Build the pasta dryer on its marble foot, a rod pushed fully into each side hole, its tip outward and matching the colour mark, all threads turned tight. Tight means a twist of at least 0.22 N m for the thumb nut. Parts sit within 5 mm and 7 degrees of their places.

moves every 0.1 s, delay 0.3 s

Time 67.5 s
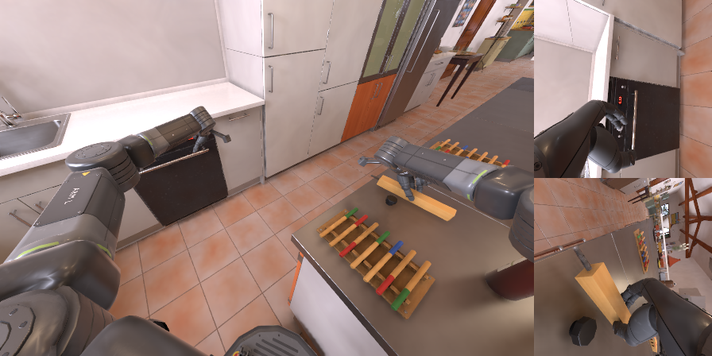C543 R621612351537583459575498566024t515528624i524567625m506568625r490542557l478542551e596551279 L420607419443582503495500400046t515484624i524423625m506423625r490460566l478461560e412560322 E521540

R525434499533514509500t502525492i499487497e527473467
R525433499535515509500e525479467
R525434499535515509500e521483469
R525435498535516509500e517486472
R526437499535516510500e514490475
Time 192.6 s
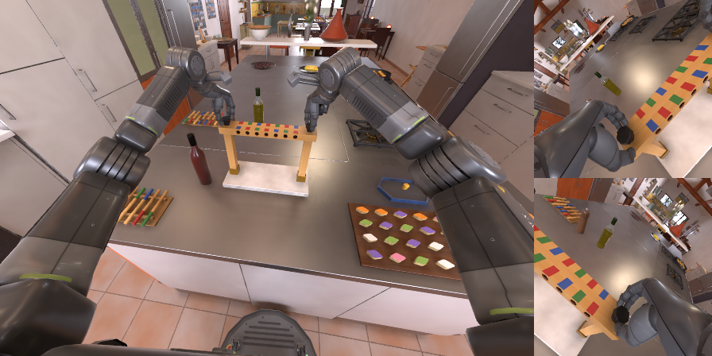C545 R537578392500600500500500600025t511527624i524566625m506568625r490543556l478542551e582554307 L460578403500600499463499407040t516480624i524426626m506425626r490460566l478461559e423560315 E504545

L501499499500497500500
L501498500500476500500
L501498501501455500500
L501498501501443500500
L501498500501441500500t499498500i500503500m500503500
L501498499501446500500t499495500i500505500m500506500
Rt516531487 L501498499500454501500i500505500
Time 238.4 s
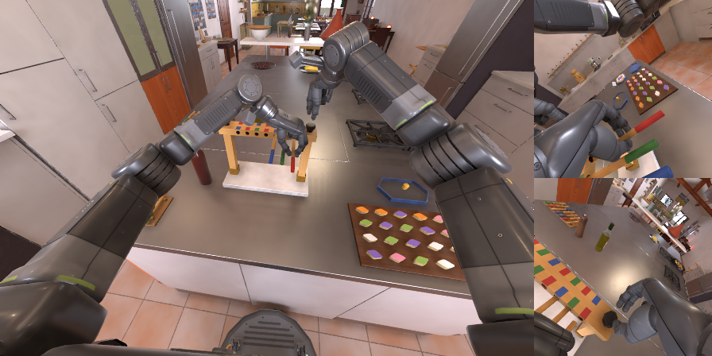C545 R537567392500600499500501600020t515529624i524564625m507565626r490540566l479539560e579548308 L520586364519598499402519511007t515465625i524443626m506443625r490457556l478458551e436565317 E504545

L502499502499503500500
L502499504
L501499505
L500499505
L500499504
L500499504
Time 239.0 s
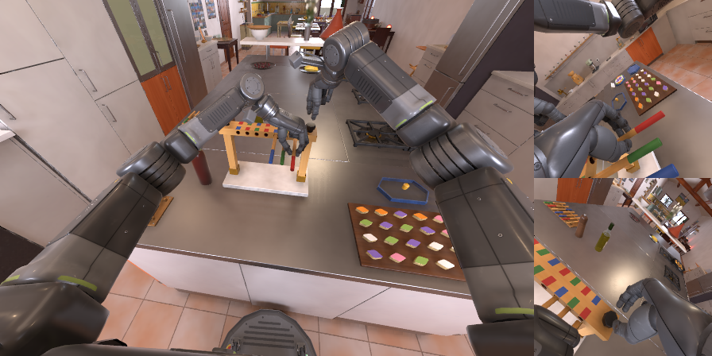C545 R537568392500600499500501600020t515529624i524564625m507565626r490540566l479539560e579548308 L520586365519598497403519514007t515465624i524443626m506443625r490457556l478458551e439564317 E504545

L500499505
L501499505
L501499505
L501498505
L500498505
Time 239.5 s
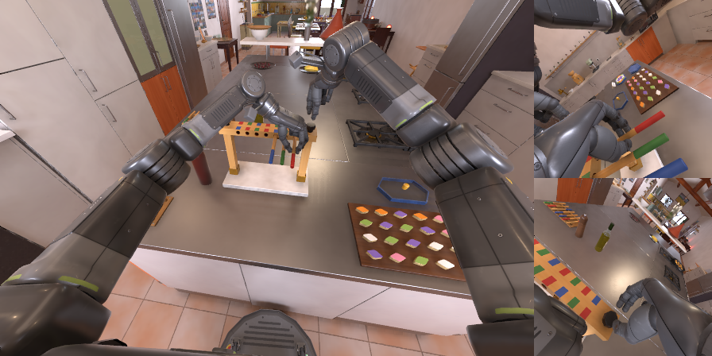C545 R537567392500600499500501600020t515529624i524564625m507565626r490540566l479539560e579548308 L521586368519598497403519514007t515465624i524443626m506443625r490457556l478458551e442562317 E504545

L500498504
L500499504
L500499504
L500499503
L500499500
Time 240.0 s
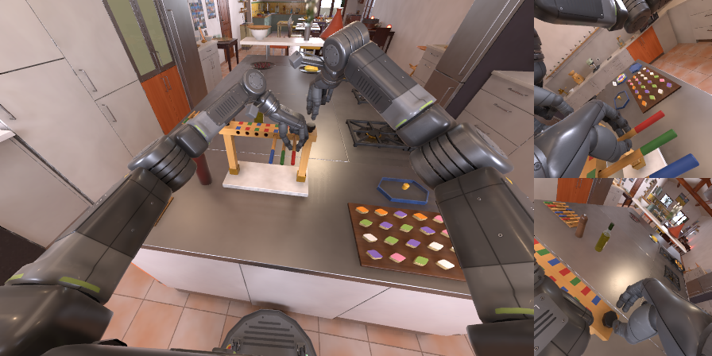C545 R537567392500600499500501600020t515529624i524564625m507565626r490540566l479539560e579548308 L521586371519598497403519514007t515465624i524443626m506443625r490457556l478458551e446560318 E504545

L499499498
hold
hold
hold
R499487499 Lt501488497i499507498m500505498
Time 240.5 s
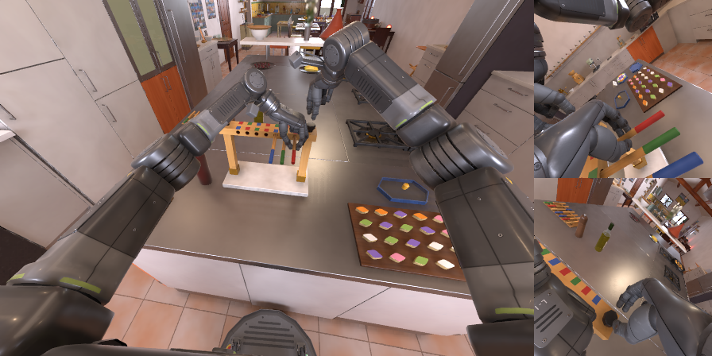C545 R537567392500600499500501600020t515529624i524564625m507565626r490540566l479539560e579548308 L522586373519598497403519514007t515465624i524443626m506443625r490457556l478458551e448559318 E504545

R499474498 Lt500495499i500503499m500502499
R499467498 L499498498t500501500i500499500m500499500
R499469498
R499480498 Lt500501500i499498500m500498500
L499498499t500502500i500498500m500498500
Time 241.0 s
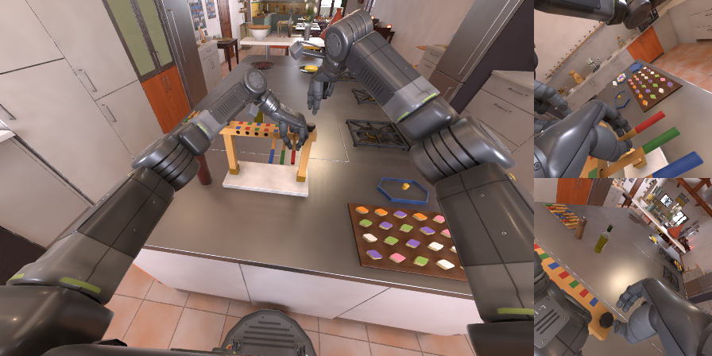C545 R537561392500600499500501600020t515529624i524564625m507565626r490540566l479539560e578546308 L521586372519598497403519514008t515466625i524443626m506442625r490457556l478458551e448559317 E504545

L500493499t500504500i500495500m500496500
R500499499 L500486498i500495500m500496500r500500503l500501501
L500474498499498500500r500503506l500502505
L497464498498495501500r500501504l500501504
Re498501500 L488460497497489504500r500503504l501501506e488477501
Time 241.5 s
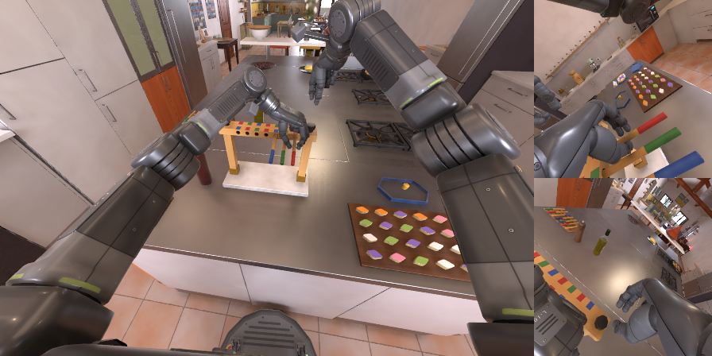C545 R537555392500600499500501600020t515529624i524564625m507565626r490540566l479539560e576541308 L522584373519598497403519514016t515470625i524438626m506438625r490457556l478458551e448559318 E504545

L476464496496482506500r500502503e471482500
L458476496495477507500r500501503l501501504e453490498
L444488496494475507500r500500502l500500502
L435498496493473508500l500500501
L434499495493473508500r500499501
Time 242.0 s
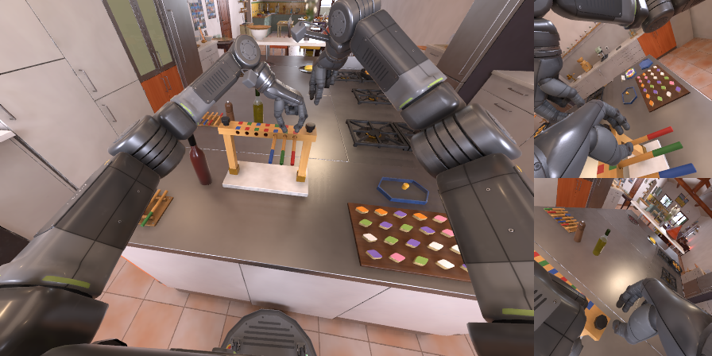C545 R537555392500600499500501600020t515529624i524564625m507565626r490540566l479539560e575541308 L515568372514599496401513494020t515471625i523436626m506436625r490461563l479461558e443550318 E504545

L434499495493473508500r500499501
L435499495493473508500e455494482
Re500497500 L434499495493473509500e460490480
L434499495493474509500e464492480
L434497496493474508500e468491480
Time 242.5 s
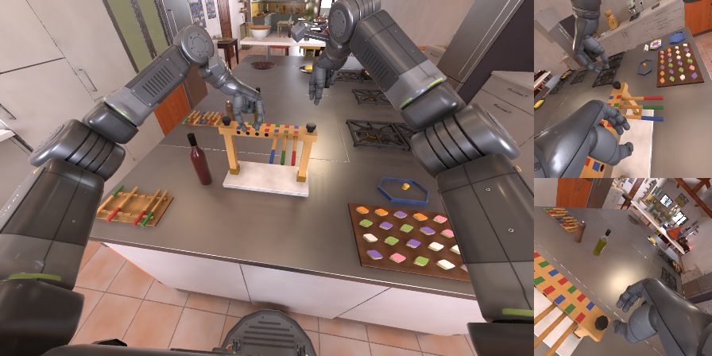C545 R537555392500600499500501600020t515529624i524564625m507565626r490540566l479539560e576541308 L483567370504599488414498449020t515471625i523436626m506436625r490460566l479461559e415550312 E504545

L434501496493473508500
L434498496493473509500
L434500496493473509500
L434499496493474509500
L434499496494474509500
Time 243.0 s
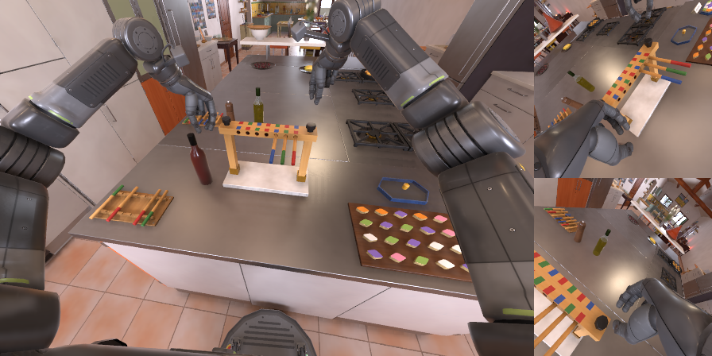C545 R537555392500600499500501600020t515529624i524564625m507565626r490540566l479539560e576540308 L445567367498597475452477415020t515471625i523436626m506436625r490460566l479461559e394545300 E504545

L435499495495474509500e486493486
L436501495497473508500e485494484
L439509494502474508500
L443520494506474508500
L449531494509474508500
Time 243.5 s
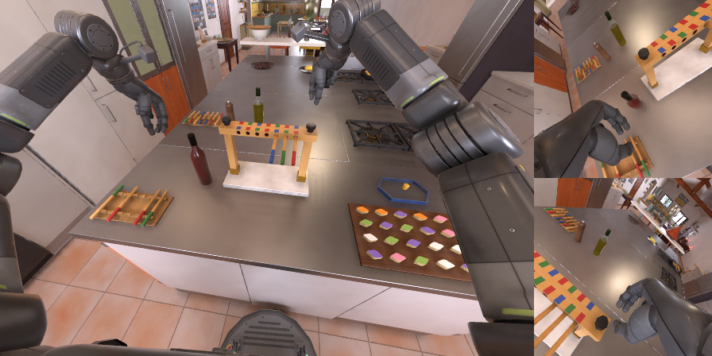C545 R537555392500600499500501600020t515529624i524564625m507565626r490540566l479539560e576540308 L415567365498594465494465406020t515471625i523436626m506436625r490460566l479461559e387544293 E504545

L453540494509474508500
L454546494509474508500
L455547495509474508500
L455547495510474508500
L456546495510474508500
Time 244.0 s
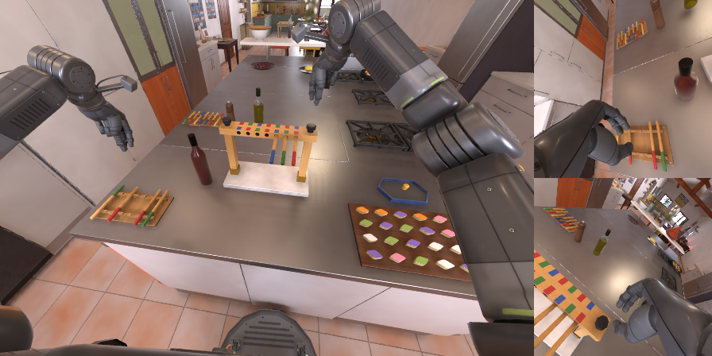C545 R537555392500600499500501600020t515529624i524564625m507565626r490540566l479539560e577540308 L387582363500597476541478412020t515471625i523436626m506436625r490460566l479461559e377549281 E504545

L456546494510474508500e495510491
L455546494509474508500
L455546495509474507500
L456546495509474507500
L458545495509474508500
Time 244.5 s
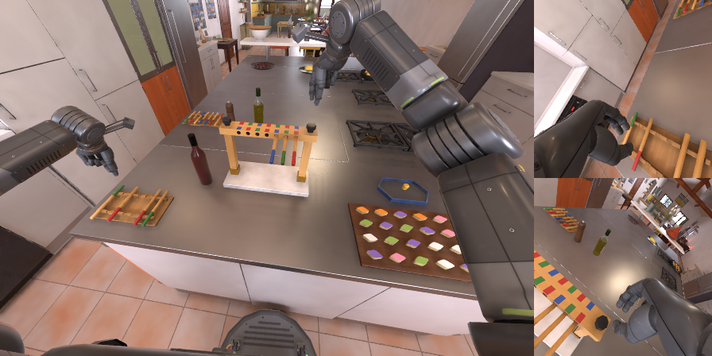C545 R538555393500600499500501600020t515529624i524564625m507565626r490540566l479539560e577540308 L364607362495599491578498438020t515471625i523436626m506436625r490460566l479461559e371556272 E504545

L461541495509476508500
L470532496507482506500
L480520497505488504500
L491509498503494502500
hold
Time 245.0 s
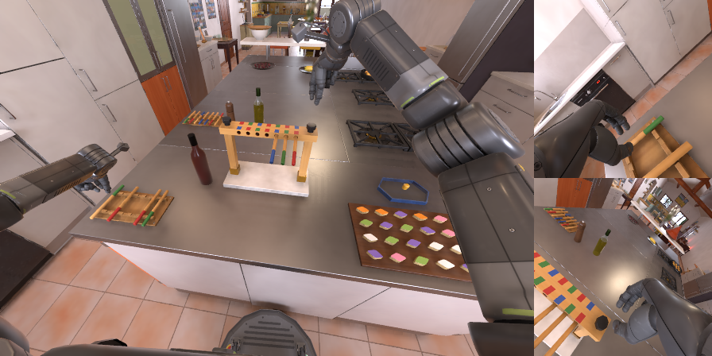C545 R537555393500600499500501600020t515529624i524564625m507565626r490540566l479539560e577540308 L341629360484599501596516478020t515471625i523436626m506436625r490460566l479461559e374564276 E504545

L501498499
hold
hold
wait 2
R502499499 L502498499
L503497499
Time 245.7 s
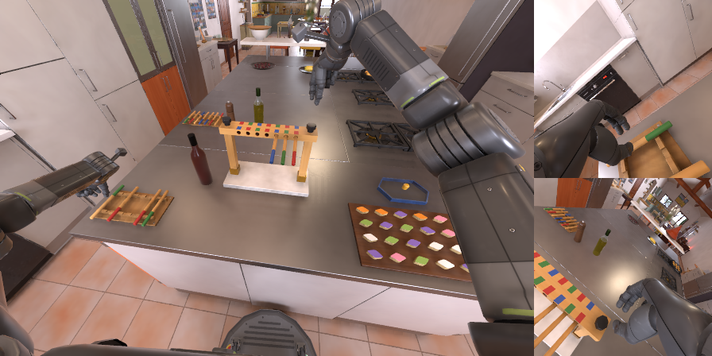C545 R538555393500600499500501600020t515529624i524564625m507565626r490540566l479539560e577540308 L337634360482598503597519485020t515471625i523436626m506436625r490460566l479461559e376567278 E504545

hold
L501498499
hold
hold
L501509498500499500500
L501519498
